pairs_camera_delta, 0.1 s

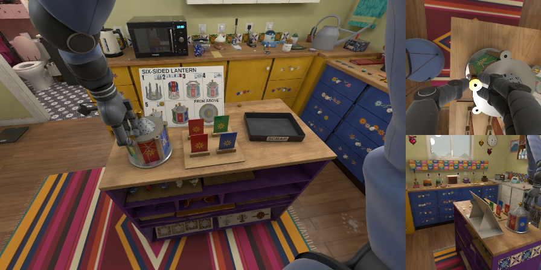R -251 9 548, 2 65 76, -19 -75 64, 13, tips 0 -18 176, 15 17 178, -15 18 177. Camera 555, 0 -73 -68

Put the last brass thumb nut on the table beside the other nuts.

position x=+0 y=-7 z=-8 rotation rx=+0.0 ry=+0.0 rz=+0.1 grip=-13 thumb thumb_x=+0 thumb_y=+3 thumb_z=-1 index index_x=+0 index_y=-4 index_z=-1 middle middle_x=+0 middle_y=-3 middle_z=-1
